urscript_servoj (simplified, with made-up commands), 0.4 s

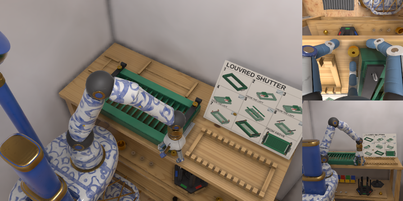R joints 56 17 -1 118 0 45 -117, 267 -326 18, 0 0 -100, 52 86 0, 64, tips 0 -40 146, 35 20 146, -34 21 146. Torso joints 459. Base. Camera -328 -629 1220, 51 36 -78, 54 -84 -3
servoj([0.9846, 0.2901, -0.0212, 2.0623, 0.0065, 0.7898, -2.0350])
rq_move(140)
set_thumb([0.000, -0.040, 0.146])
set_index([0.035, 0.020, 0.146])
set_middle([-0.034, 0.021, 0.146])
set_torso([0.459])
set_base([0.000, 0.000, 0.0000])

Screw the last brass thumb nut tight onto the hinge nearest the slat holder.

servoj([0.9854, 0.2884, -0.0208, 2.0684, 0.0076, 0.7837, -2.0370])
rq_move(172)
set_thumb([0.000, -0.030, 0.146])
set_index([0.026, 0.015, 0.146])
set_middle([-0.026, 0.015, 0.146])
set_base([0.000, 0.000, -0.0002])
